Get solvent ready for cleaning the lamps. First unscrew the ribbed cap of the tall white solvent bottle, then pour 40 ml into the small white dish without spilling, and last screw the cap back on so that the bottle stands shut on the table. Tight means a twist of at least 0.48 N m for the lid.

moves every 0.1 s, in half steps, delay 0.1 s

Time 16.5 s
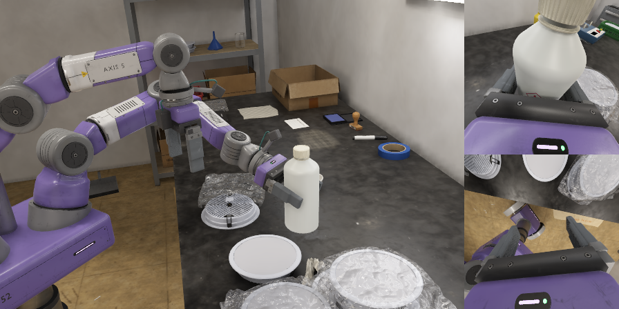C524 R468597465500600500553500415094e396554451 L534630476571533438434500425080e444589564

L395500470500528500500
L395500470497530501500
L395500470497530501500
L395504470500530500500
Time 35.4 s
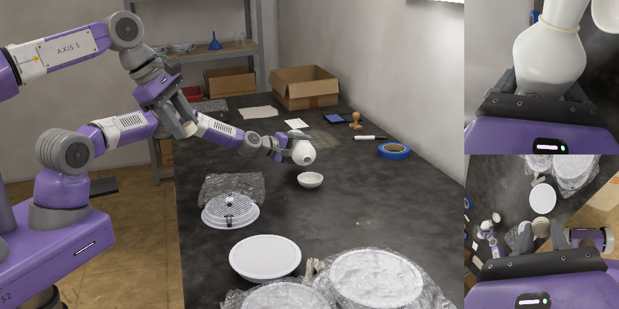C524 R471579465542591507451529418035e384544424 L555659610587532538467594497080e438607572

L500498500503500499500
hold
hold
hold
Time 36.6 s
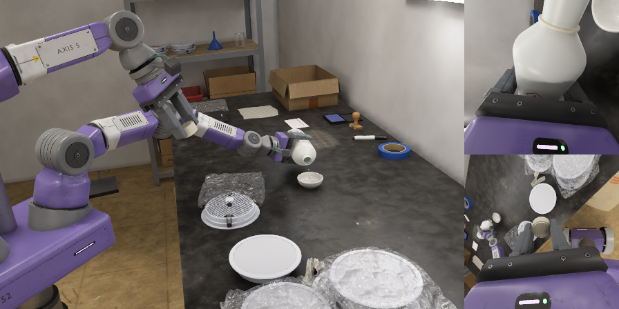C524 R471580465542591507451529418035e384544424 L555659610587531539467594498080e438606572

hold
hold
L501498498502502501500
hold
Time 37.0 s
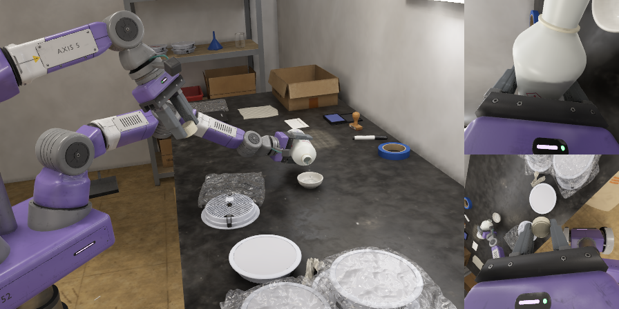C524 R471580465542591507451529418035e384544424 L555658610587531539467594498080e438606572

hold
hold
L500498500503500499500
hold
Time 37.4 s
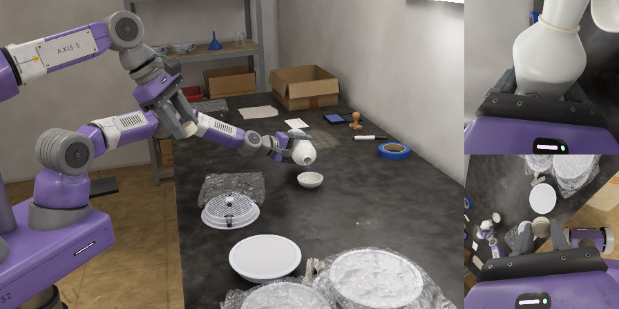C524 R471580465542591507451529418035e384544424 L555658610587531538466594499080e438606572

L500498500
hold
hold
hold
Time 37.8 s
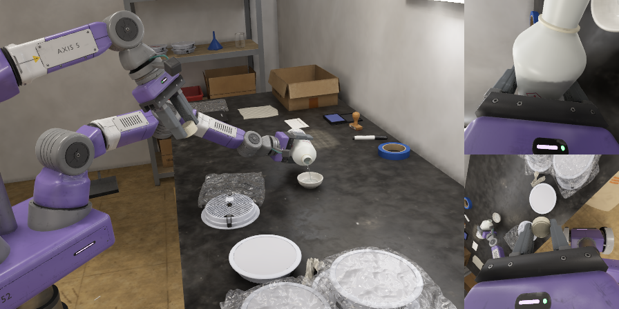C524 R471580465542591507451529418035e384544424 L555658610587531538467594500080e438607572

hold
hold
hold
hold
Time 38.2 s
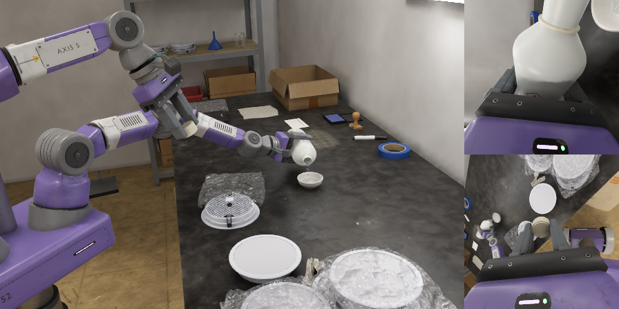C524 R471580465542591507451529418035e384544424 L555658610587531538467594500080e438607572

hold
hold
hold
hold
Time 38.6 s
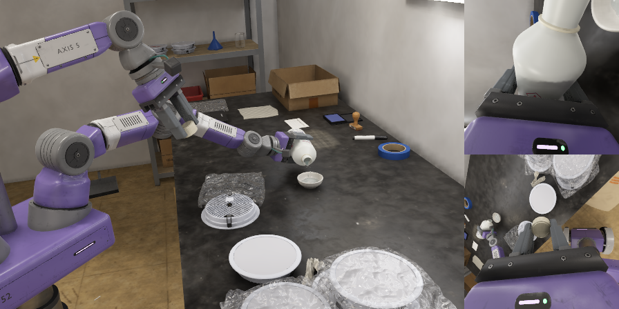C524 R471580465542591507451529418035e384544424 L555658610587531538467594500080e438607572

hold
hold
L500498500502500501500
hold
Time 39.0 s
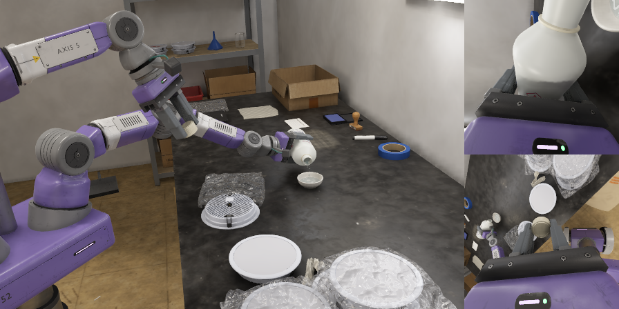C524 R471580465542591507451529418035e384544424 L555658610587531538467594500080e438607572

hold
hold
hold
L498498499502502501500
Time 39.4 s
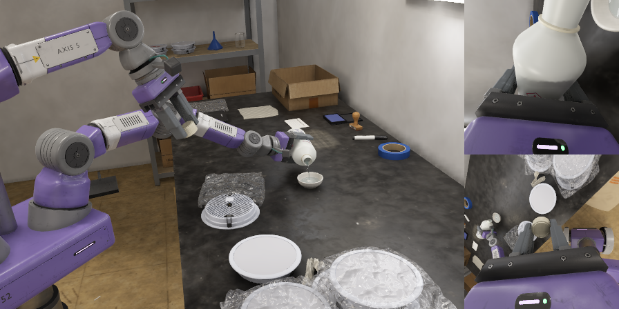C524 R471579465542591507451529418035e384544424 L555658610587531539466594501080e439606572

hold
L500498500
hold
hold
